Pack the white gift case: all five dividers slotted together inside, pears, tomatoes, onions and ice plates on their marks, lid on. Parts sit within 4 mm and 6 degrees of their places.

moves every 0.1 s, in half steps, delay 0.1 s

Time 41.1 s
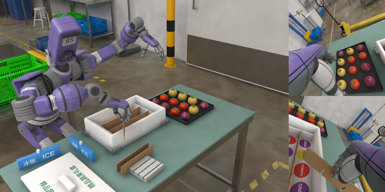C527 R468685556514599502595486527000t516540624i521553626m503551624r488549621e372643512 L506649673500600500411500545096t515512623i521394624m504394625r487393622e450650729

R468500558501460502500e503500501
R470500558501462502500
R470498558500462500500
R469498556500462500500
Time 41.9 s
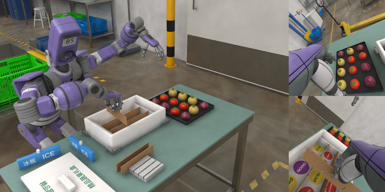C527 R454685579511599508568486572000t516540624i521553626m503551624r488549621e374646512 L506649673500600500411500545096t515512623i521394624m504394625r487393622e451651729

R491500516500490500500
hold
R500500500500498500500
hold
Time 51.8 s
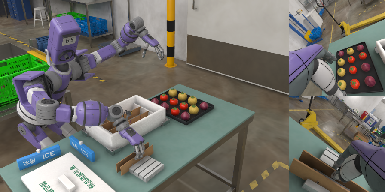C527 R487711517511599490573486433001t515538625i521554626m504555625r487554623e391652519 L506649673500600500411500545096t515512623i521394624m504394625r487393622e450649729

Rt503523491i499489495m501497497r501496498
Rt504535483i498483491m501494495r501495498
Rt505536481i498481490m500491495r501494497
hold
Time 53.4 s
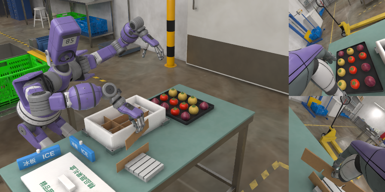C527 R487686534513599494593485466000t516541624i523553625m503552624r488551621e386641518 L506649673500600500411500545096t515512623i521394624m504394625r487393622e450650729

R489500564500462500500e492500496
R486500562500462500500e493494498
R486498560501462502500t503534482i497478489r500497499e497500499
R482498562501462502500e499506498
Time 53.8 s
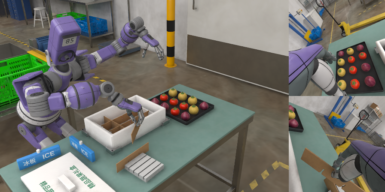C527 R484685548515599497599485495000t516541624i523553625m503552624r488551621e385641517 L506649673500600500411500545096t515512623i521394624m504394625r487393622e450650729

R481500566500460500500e499506498
R479500565500462500500e500500500
R477500566501462502500
R475498566501462502500
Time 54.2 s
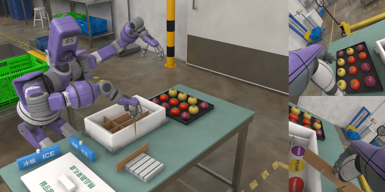C527 R480685562515599501596486523000t515541624i520554626m503552624r487551621e385642517 L506649673500600500411500545096t515512623i521394624m504394625r487393622e450650729

R474500565500462500500
R473500565500462500500
R471500566500462500500
R470500564501462502500
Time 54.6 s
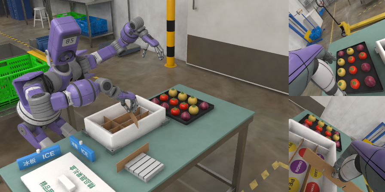C527 R474685576513599505586486550000t515541624i520554626m503552624r487551621e387643518 L506649673500600500411500545096t515512623i521394624m504394625r487393622e450650729

R472500563501464502500
R475498556500470500500e519500510
R477500547500474500500e513498508
R481500535500480500500
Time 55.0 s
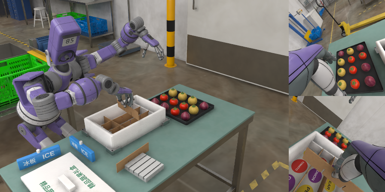C527 R469685589511599508572486568000t515541624i520554626m503552624r487551621e391645519 L506649673500600500411500545096t515512623i521394624m504394625r487393622e450650729

R487500524501486502500
R494498513
R499500503500498500500
hold
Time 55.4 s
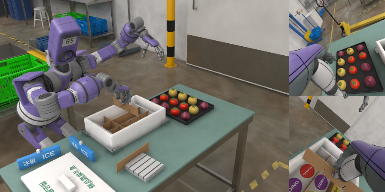C527 R465685596510599509562487577000t515541624i520554626m503552624r487551621e393645521 L506649673500600500411500545096t515512623i521394624m504394625r487393622e450650729

hold
R502504499498500505500t503533482r501498500
R503508501495500508500
R501514502494500506500
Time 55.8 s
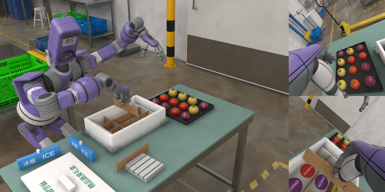C527 R465685595509599508562488578000t515541624i520554626m503552624r487551621e394645521 L506649673500600500411500545096t515512623i521394624m504394625r487393622e450650729

R499516503
R499514503
R499514503
R500518500503500501500
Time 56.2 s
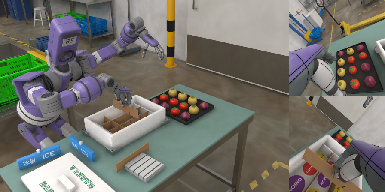C527 R465688596506600506562492578000t515542624i520554626m503552624r488551622e395645522 L506649673500600500411500545096t515512623i521394624m504394625r487393622e450650729

R501522497506500504500t503533482i499477488m502493496r500497499
R502526495
R503526497503500503500
R502524499
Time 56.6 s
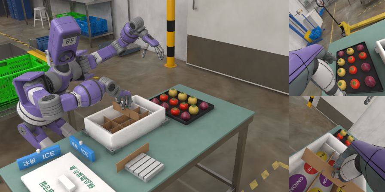C527 R465693596504600508562491578000t515541624i522553625m504553624r487551622e395649521 L506649673500600500411500545096t515512623i521394624m504394625r487393622e450650729

R500520500
R500520500e500500500
R500518500e500500500
R500510500
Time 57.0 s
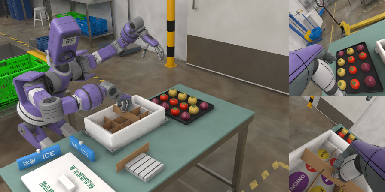C527 R465698595503600509562491578000t515541624i522553625m505553624r487552622e396651521 L506649673500600500411500545096t515512623i521394624m504394625r487393622e450650729

Ri497478489m500493497r501495498
hold
hold
R500512500
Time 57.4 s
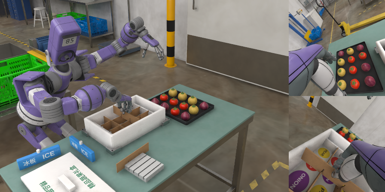C527 R465699595503600509562491578000t515541624i521554626m505553624r487551622e395651521 L506649673500600500411500545096t515512623i521394624m504394625r487393622e450650729

R500526500499500498500
R500536500497500499500
R500536500497500497500
R500530500
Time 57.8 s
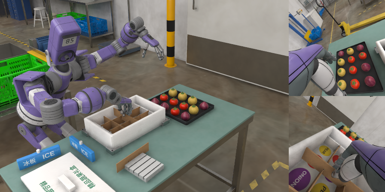C527 R465704595504600508562491578000t515541624i521554626m504553624r488551622e396653521 L506649673500600500411500545096t515512623i521394624m504394625r487393622e450650729

R500520500
R500510500
hold
hold
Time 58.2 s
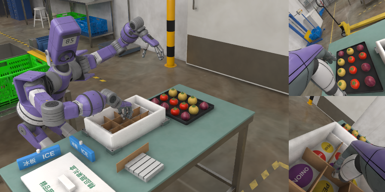C527 R465708595505600507562491578000t515541624i521554626m504553624r488551622e396656521 L506649673500600500411500545096t515512623i521394624m504394625r487393622e450650729

hold
Rt501518493i499488495m500497498r500498499
Rt499500500i500499500m500499500r500499500
Rt500499500i500501500m500501500r500501500
Rt500499500i500502500m500502500r500502500
Rt500499499i500502499m500503499r500503500
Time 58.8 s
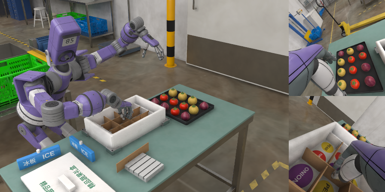C527 R465708595505600507562491578000t515539625i521555626m504553625r487551622e396656521 L506649673500600500411500545096t515512623i521394624m504394625r487393622e450650729

Rt500498499i500503500m500503500r500503500
Rt500493500i500506500m500506501r501508499
Rt500494500i500505500r500508499
hold
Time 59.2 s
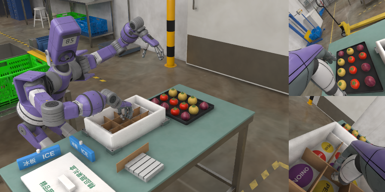C527 R465708595505600507562491578008t515536624i521559626m504558625r488556622e396656521 L506649673500600500411500545096t515512623i521394624m504394625r487393622e450650729

Rt500499500
hold
Ri500499500
R500494500
R500480500
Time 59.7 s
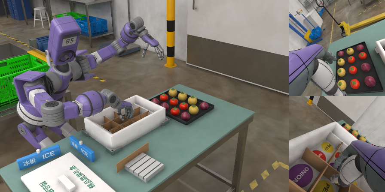C527 R465708595505600507562491578015t515532624i521562625m504561625r487562621e396656521 L506649673500600500411500545096t515512623i521394624m504394625r487393622e450650729

R500462500
R500446500e499466503
R500434500
R501426502
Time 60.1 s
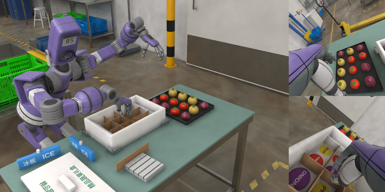C527 R465701595505600507562491578014t515532624i521561625m504561625r487562621e395652521 L506649673500600500411500545096t515512623i521394624m504394625r487393622e450650729

R500428500
R500438500
R500450500
R500466500
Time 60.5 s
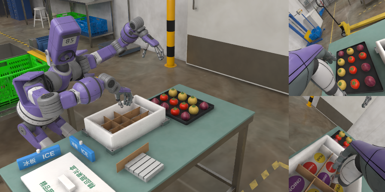C527 R465686595505600507562491578014t515532624i521561625m504561625r487562621e395645522 L506649673500600500411500545096t515512623i521394624m504394625r487393622e450650729

R500478500
R500492500
hold
hold
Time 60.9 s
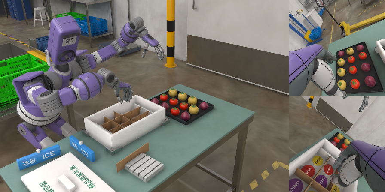C527 R465681595505600507562491578014t515532624i521561625m504561625r487562621e395643522 L506649673500600500411500545096t515512623i521394624m504394625r487393622e450650729

B501502500
B502508500
B505516500
B507523500
